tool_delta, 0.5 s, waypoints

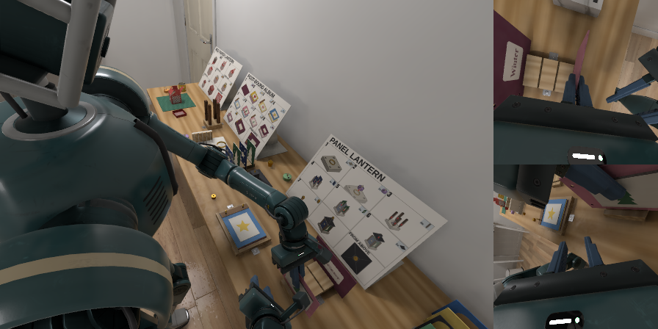R 77 617 238, 1 63 78, 76 50 -41, 33. L 176 613 251, 21 91 -36, -89 2 -46, 4. Base. Camera 714, 4 66 75, 100 -7 0

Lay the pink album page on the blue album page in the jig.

L535496409498502500497 B500500500
